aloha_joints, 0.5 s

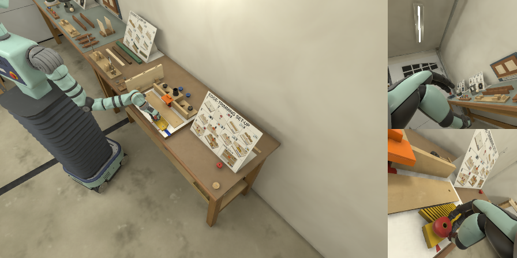R joints 2 10 52 88 6 -78 58, 234 -636 64, 0 0 -100, 9 -100 0, 4, tips 4 34 100, 21 57 105, 4 43 101. L joints -30 18 46 105 102 -23 -35, 250 617 253, 78 14 -61, -46 -54 -71, 60, tips 12 -3 104, 18 -76 105, 4 -76 105. Torso joints 407. Base. Camera -479 -1295 1182, 54 28 -80, 46 -89 0
[-0.517, 0.313, 0.796, 1.840, 1.774, -0.402, -0.608, 0.75, 0.012, -0.003, 0.104, 0.018, -0.076, 0.105, 0.004, -0.076, 0.105, 0.034, 0.171, 0.909, 1.533, 0.096, -1.357, 1.021, 0.05, 0.004, 0.034, 0.100, 0.021, 0.057, 0.105, 0.004, 0.043, 0.101, 0.407, 0.000, 0.000, 0.000]

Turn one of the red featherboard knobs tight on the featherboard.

[-0.515, 0.314, 0.795, 1.836, 1.774, -0.402, -0.608, 0.75, 0.013, -0.003, 0.104, 0.018, -0.076, 0.105, 0.003, -0.077, 0.105, 0.206, 0.129, 1.015, 1.456, -0.162, -1.491, 1.349, 0.00, 0.015, 0.061, 0.088, 0.017, 0.036, 0.098, 0.004, 0.033, 0.097, 0.408, 0.000, 0.000, 0.000]
